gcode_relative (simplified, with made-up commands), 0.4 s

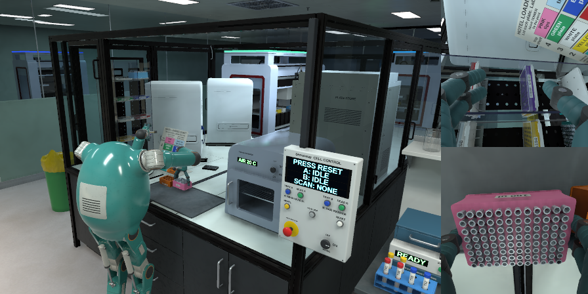R 548 -126 62, 1 1 -100, 33 94 1, 119, tips 0 -68 146, 12 68 147, -12 68 147. L 570 154 410, 93 35 -13, -10 -9 -99, 67, tips 0 43 146, 12 -41 147, -12 -41 146. Base. Camera -1442 -1201 938, 90 35 -26, 37 -93 1

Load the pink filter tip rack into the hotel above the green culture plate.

T1 G91 G1 X-4.8 Y38.9 Z56.6 A0.0 B0.0 C0.0 S103.7
T2 G91 G1 X-43.1 Y-22.1 Z-71.7 A0.5 B-0.1 C-16.2 S67.2
